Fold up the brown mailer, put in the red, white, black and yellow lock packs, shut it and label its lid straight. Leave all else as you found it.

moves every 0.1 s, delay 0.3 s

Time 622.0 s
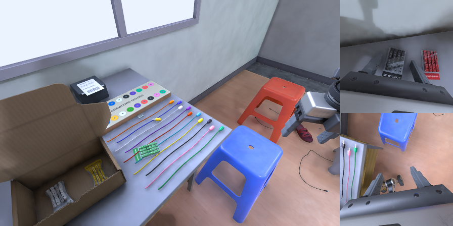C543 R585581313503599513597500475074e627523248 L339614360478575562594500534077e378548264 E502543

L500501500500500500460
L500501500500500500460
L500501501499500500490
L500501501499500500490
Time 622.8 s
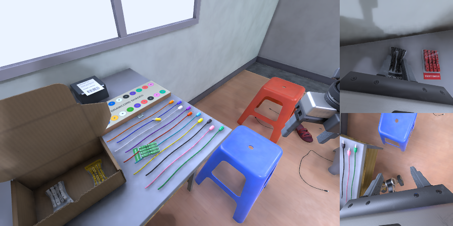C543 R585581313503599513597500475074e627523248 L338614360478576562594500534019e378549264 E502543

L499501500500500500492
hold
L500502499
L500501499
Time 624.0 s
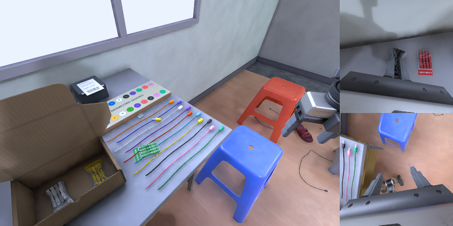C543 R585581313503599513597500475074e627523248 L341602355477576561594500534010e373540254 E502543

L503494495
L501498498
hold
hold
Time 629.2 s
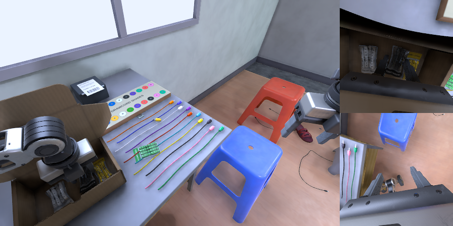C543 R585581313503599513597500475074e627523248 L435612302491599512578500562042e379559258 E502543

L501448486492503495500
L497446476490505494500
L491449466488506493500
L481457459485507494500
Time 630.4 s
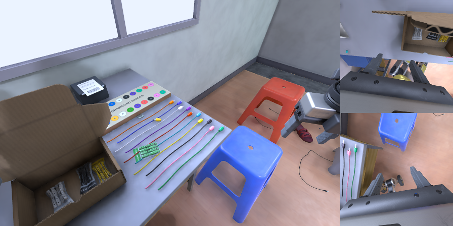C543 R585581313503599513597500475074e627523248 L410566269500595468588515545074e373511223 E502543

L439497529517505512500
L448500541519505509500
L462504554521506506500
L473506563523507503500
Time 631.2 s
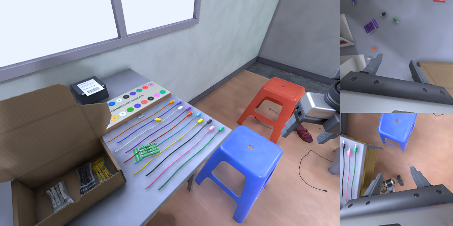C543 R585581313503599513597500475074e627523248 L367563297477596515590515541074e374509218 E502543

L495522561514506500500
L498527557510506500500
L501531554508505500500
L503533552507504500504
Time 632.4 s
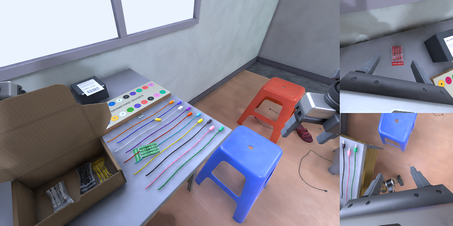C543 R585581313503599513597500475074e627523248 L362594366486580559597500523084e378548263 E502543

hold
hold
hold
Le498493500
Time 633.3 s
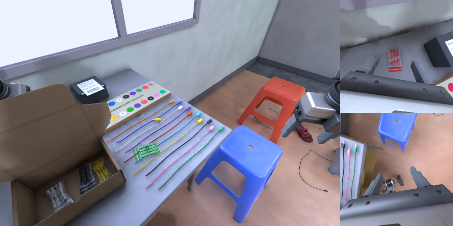C543 R585581313503599513597500475074e627523248 L363596369486579560598500522084e378545265 E502543

Le499489501
L500500500e500488502
Le500488502
hold
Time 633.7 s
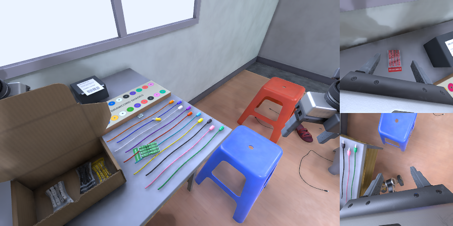C543 R585581313503599513597500475074e627523248 L363596369487579560598500522084e377541265 E502543

hold
hold
L500506501499498500500
L500513503498496500496
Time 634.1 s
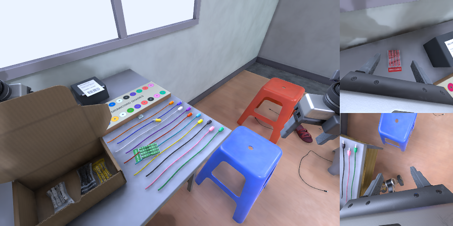C543 R585582313503599513597500475074e627524248 L363597369487579560598500522084e377539266 E502543

L499523507496493499500e511505518
L499531508495490498500e515508524
L499529507496492499500
L499525504497495500500
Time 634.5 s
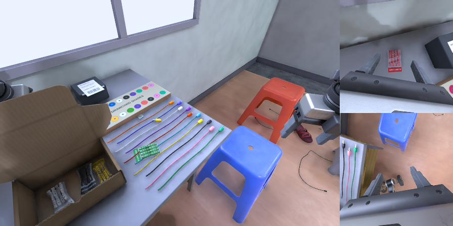C543 R585582313503599513597500475074e627524248 L362601370484580557596500526080e380541270 E502543

L499519501
L500514500500499500500
L500507500
hold
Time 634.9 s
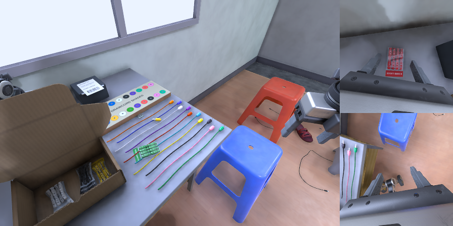C543 R585581313503599513597500475074e627523248 L362612373480584551593500536080e385544277 E502543

hold
L500501500500500500460
L500501500500500500460
L500501500500500500460
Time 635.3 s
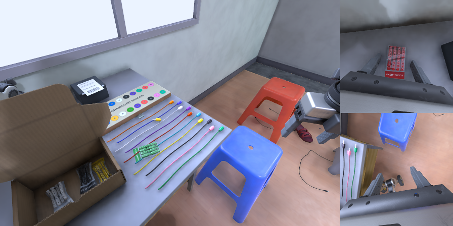C543 R585581313503599513597500475074e627523248 L362614373480584551593500537080e386545277 E502543

L499501500500500500462
hold
hold
L500501499
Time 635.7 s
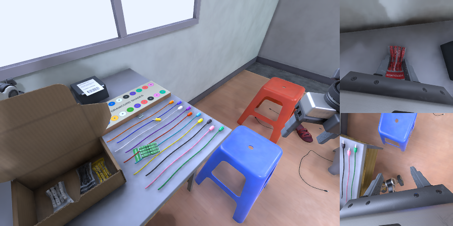C543 R585581313503599513597500475074e627523248 L362614373480584551593500536024e385545277 E502543

L500496499499500500496
L500488499
L504474497501500501500
L509463494
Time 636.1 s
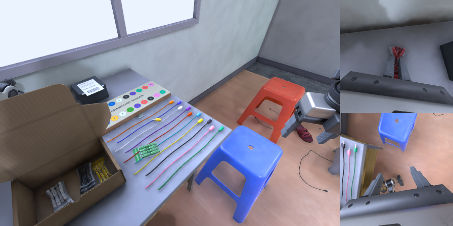C543 R585581313503599513597500475074e627523248 L362614373480583552593500536011e385545277 E502543

L513460490502500501500
L515463489503500501497
L513472491
L508483495502500500500
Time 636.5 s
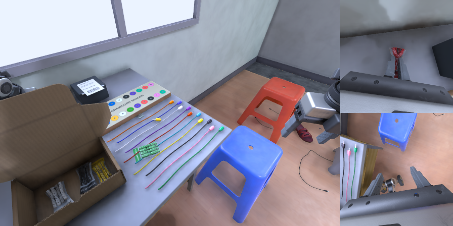C543 R585581313503599513597500475074e627523248 L365602371479583552593500536009e380539271 E502543

L504493498501500500500
L501498499
hold
hold
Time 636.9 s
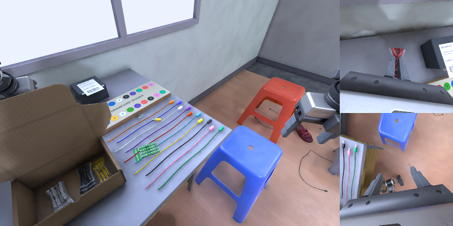C543 R585581313503599513597500475074e627523248 L369591367478581555593500536009e377536266 E502543

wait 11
L501499500
L504492499501500500500
L509482498
L518467496503501501500e496490494
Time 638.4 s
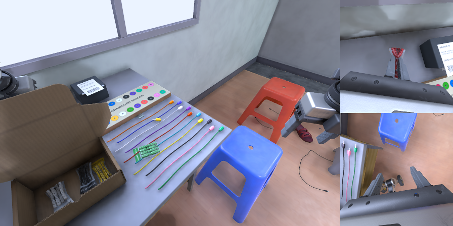C543 R585581313503599513597500475074e627523248 L370591367478581555593500536009e377536266 E502543

L525454495504501502500e495487491
L529447493504500502500e497488493
L532446492504500502500e499489496
L536447491504501501500
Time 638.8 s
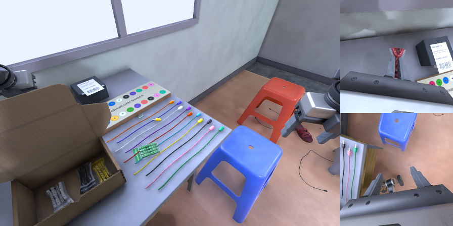C543 R585581313503599513597500475074e627523248 L375581366478579558593500536009e376533263 E502543

L540451489504501501500
L545456487503502501500
L549462485502502501500
L553467483502502501500
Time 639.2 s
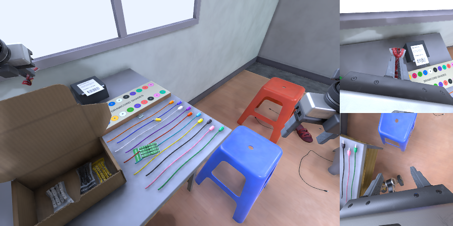C543 R585581313503599513597500475074e627523248 L390557362477574563594500535009e375528262 E502543

L555471482e512485520
L554474483501502500500
L550477484501502500500
L537483488
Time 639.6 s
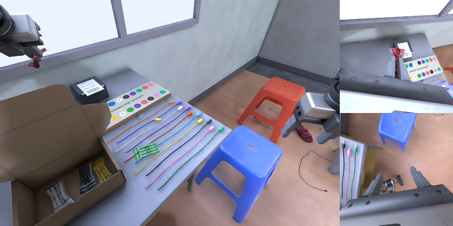C543 R585581313503599513597500475074e627524248 L412541355477571566595500533009e379523269 E502543

L523489492500501500500
L510495497
L503499499
hold
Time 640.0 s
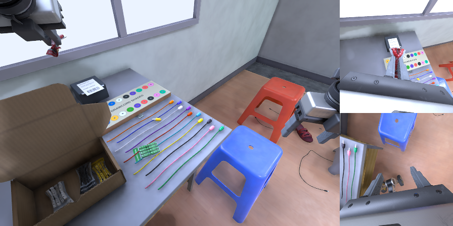C543 R585581313503599513597500475074e627523248 L431532349478570567595500531009e385518277 E502543

L500500500
hold
B500500502
B499500509
B498500519
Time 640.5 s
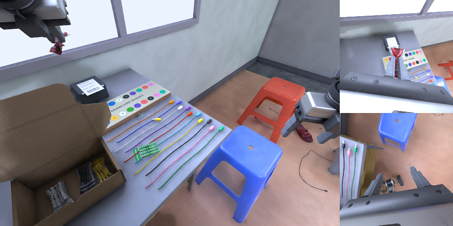C543 R585581313503599513597500475074e627523248 L432531348478571567595500530009e385517277 E502543

B496500531
R499500500 L499500500 B495500542
L499500499 B494500551
R499500501 B494499559
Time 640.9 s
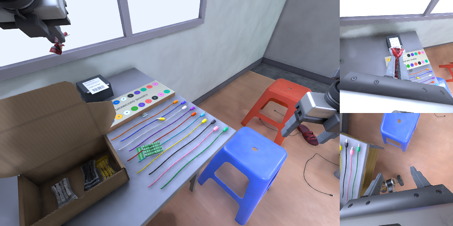C543 R585581313503599513597500475074e627523248 L432531348478571567595500530009e385517277 E502543

L499500500 B493499566
L499500500 B492500572
L499500499500499500500 B492500576
B491499578
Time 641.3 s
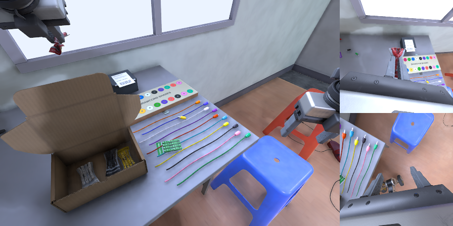C543 R585581313503599513597500475074e626523248 L432531348478571567595500530009e385517277 E502543

R500500500 B491499578
B492499576
B492500573
B493500569
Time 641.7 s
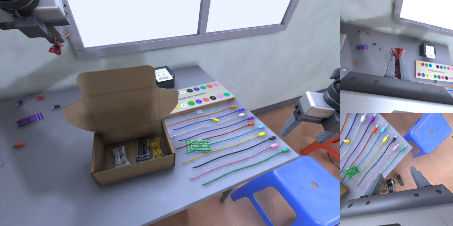C543 R585581313503599513597500475074e626523248 L432531348478571567595500531009e385517277 E502543

B493500563
B494499554
R501500500 L501500501 B495499545
B496500535
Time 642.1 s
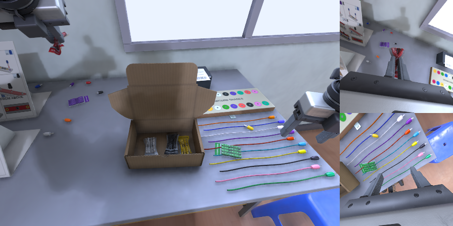C543 R585581313503599513597500475074e627523248 L432531348478571567595500531009e385517277 E503543

R501500500 B497500524
L501500500 B499500513
R501500499
hold
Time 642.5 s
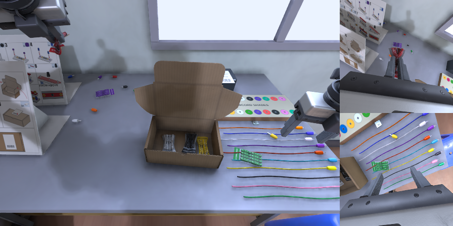C543 R585581313503599513597500475074e627523248 L432531348478571567595500531009e386517277 E503543

hold
R500500500
L500500500500501500500
hold
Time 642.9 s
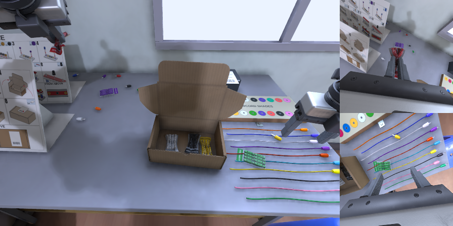C543 R585581313503599513597500475074e627523248 L432531348478571567595500531009e386517278 E502543

L500500500
hold
hold
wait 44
R496496502501495501500 L507504497499501500500
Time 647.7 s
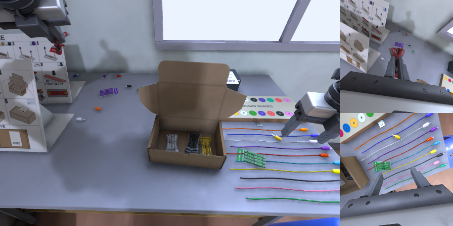C543 R585581313503599513597500475074e627523248 L432531348478571567595500530009e385517277 E502543

R491492504503489502500 L516510493497503500500
R486487506504482502500 L529520488494506499500
R482484508505477503500 L540527483492508498500
R479481509506474504500 L548532480491509498500
R478480509506472504500 L551534479490509499500e522502523
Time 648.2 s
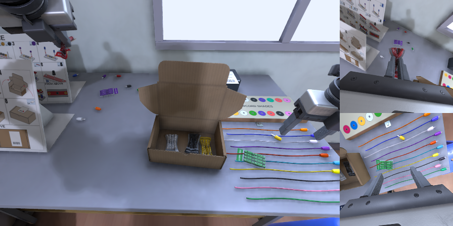C543 R582578314499599517599503490074e627523248 L439536345482574565597501526009e387518280 E502543

R477479510506471504500 L552535479489510499500e525503524
R477478510506470504500 L552534479490510498500e528505524
R478479510507470504500 L551535481490509498500
R479481512507471505495 L551536484490509499500
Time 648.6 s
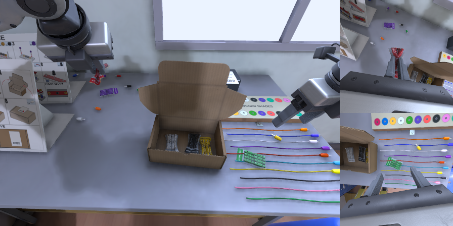C543 R572569319485596522595507532074e626521250 L461550336492583555599502512009e397519290 E502543

R482484516506471505500 L551538491490508499500
R485486519506470504492e492493517 L550539497490507499500
R490489523507470504500 L549540501491507500500
R493490526507471504493 L547540505492506500500
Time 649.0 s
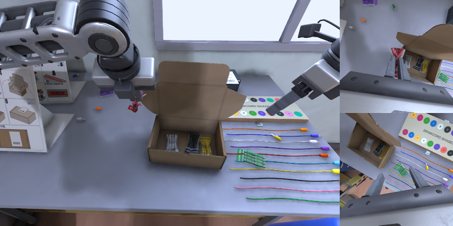C543 R563561324468593521571508570069e624519255 L483566330500590543600501498009e412525300 E502543

R495493527506473504500 L542544507493505500500e537521509
R497495526506475503496 L533548507495504500500e532522505
R498497521505480503500 L519551505e520525501
R499498515504486502500 L507551503e507525498
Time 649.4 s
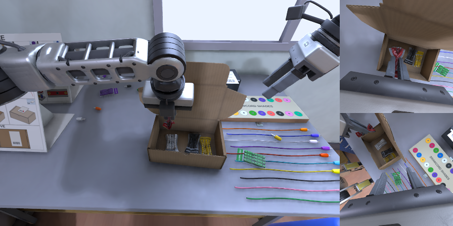C543 R560556335455589513534504594054e619518265 L503584331502595530599501490009e430534307 E502543

R499499508502493501500 L500542502
L499531501502500499500
L499522501
L499516501501500500533
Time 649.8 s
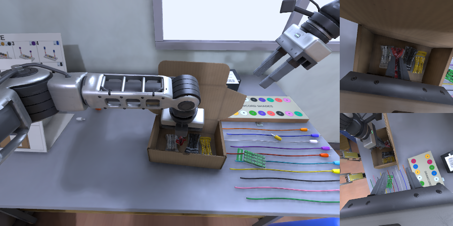C543 R559555342450586507513499599050e614518272 L509605332503596528599501488009e436544306 E502543

L500508501501500500500
hold
L499501500
L499499500
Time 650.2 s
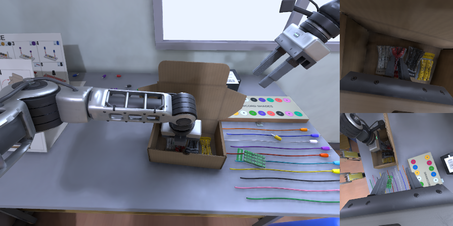C543 R559555342450586507513499599050e614518272 L509612333504595530599500488040e436548306 E502543

L499492500
L499482500499500500533
L499468500498500500500
L498457499498501500500e494477503
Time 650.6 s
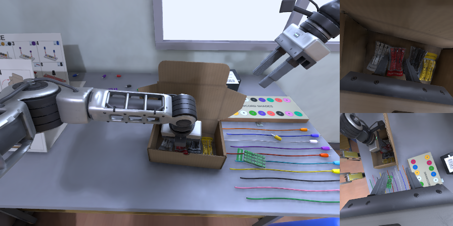C543 R559555342450586507513499599050e614518272 L509611333503595531599500488042e436547306 E502543

L493449499499505500500e487472502
L485447500500510499500e477472499
L471453501501519497500e458479492
L460461503502528496500e444485484
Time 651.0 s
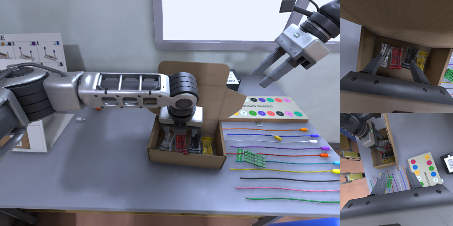C543 R559555342450586507513499599050e614518272 L507594332504596528599500485074e433539307 E502543

L454466504503533496500e439490477
Re500501500 L454466504504534496500e443492471
L454466503504534496500
L455467504504535496493
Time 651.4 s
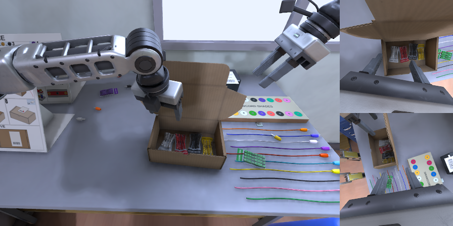C543 R559555342450586507513499599050e614518272 L491575333520594527586496449074e411531300 E503543

L464471512504537495500
L476477521504539495489
L492484531504540496500
L505490537504538496494
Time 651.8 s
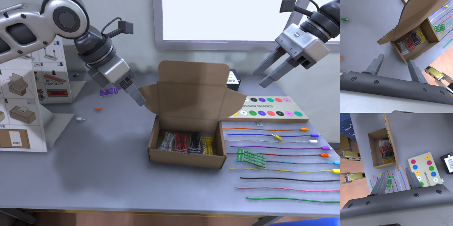C543 R559555342450586507513499599050e614518272 L473561336539591517549496413067e394530288 E502543

L509495532504530496500
L507497522503520498500
L504499511502510499500
hold
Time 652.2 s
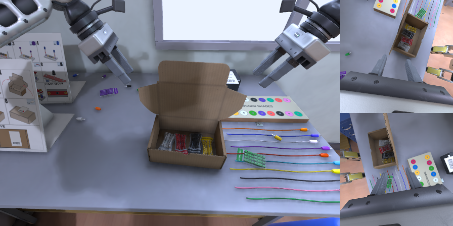C543 R559555342450586507513499599050e614518272 L472555350550587498497499400050e404531296 E502543

hold
hold
R497506501500499498500 L503506500500500502500
R494512501500499496500 L506512499500500504500
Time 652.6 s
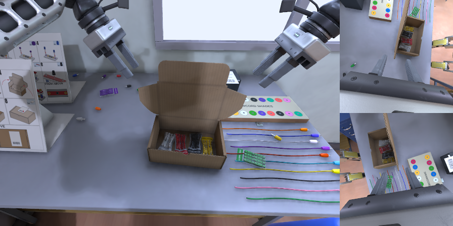C543 R559555342450586507513499599050e614518272 L473555352550586495488501401050e408530298 E502543

R489519502499500495500 L511519499501500506500e506501503
R486524502499500493500 L514524498501500507500e508501504
R484527502499500492500 L515527498501500508500
R485526502499500493500 L513526498501500508500
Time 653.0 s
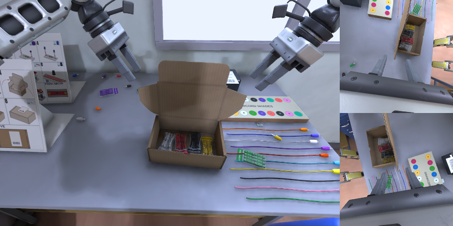C543 R556560342455589506512499599050e613519274 L476560352545589495488501401050e409531299 E502543

R488520502499500494500e490500511 L512521498501500506500
R492514501499500496460e492497508 L508515499500500504460
R496507501500500498460 L504507500500500502460
R499502500500500499460 L501502500500499501460
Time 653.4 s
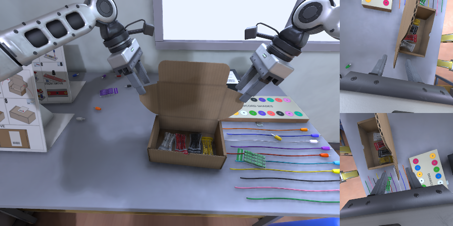C543 R550571343464593504512500599050e608519280 L481571351535593496488501401050e414533301 E502543

R500500500500500500488 L500500500500500500488
R499500500500501500500 L500500499500499500500
R499500499501507500500 L500500498501493500500
R497500497501514500500 L500500497501486499500
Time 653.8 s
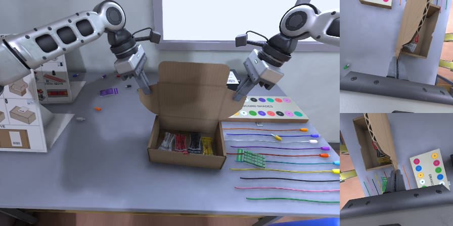C543 R549573343466594504512500599002e607519281 L482573351534594496488500401002e415533302 E502543

R496500495501523500500 L500500495501478499500
R494500493501529501500 L500500493501471499500
R493500492501532501500 L501500492501468499500
R492500493502533501500e502489494 L502500492501467499500e489495494
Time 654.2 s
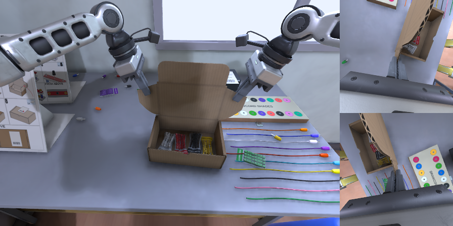C543 R548573342468594512532499595002e610518278 L482573350534594504508502400002e411533300 E502543

R491501494502533501500e499487497 L503500492502467498500e492494496
R490501494503533502500e495488501 L504501492503467498500e496496498
R488502494504533502500 L504501493504467497500e499497500
R487502495505533502500 L504502494505467496500
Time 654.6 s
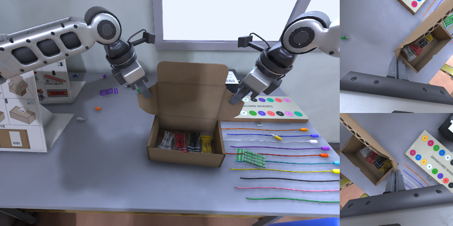C543 R546573339477593529572497569002e611514275 L483573347529593523554503416002e405532297 E502543

R486503496507532503500 L504503495506468495500
R486504496508531504500 L504503495508468494500
R485505496511530505500 L502505494511469493500
R484508496515528505500 L500508495514472492500
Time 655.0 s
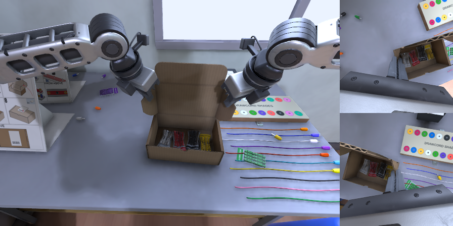C543 R541573337492589545596495526002e607510278 L484573344518589541588504452002e406531298 E502543

R485513495521521503500 L496513495520480492500
R486516495526513501500 L492517495526487492500
R487520495528505499500e466522527 L490520495528494494500
R489522496527500497500 L489522497528499496500
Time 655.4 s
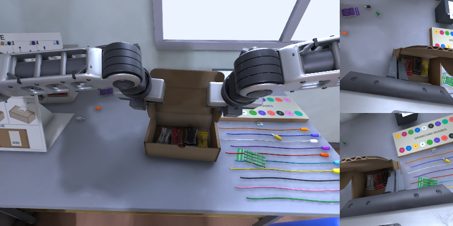C543 R534576335509576564599501486002e597511287 L484576341507576565599500490002e408536299 E502543

R491523496527499495500 L490523497527501498500e494529489
R493523496526499495500e467545516 L492523497526501498500e498528491
R495519497521499497500e479545508 L495519497521500498500e501515497
R498514497516499498500e490538501 L498514496515500498500e506521495
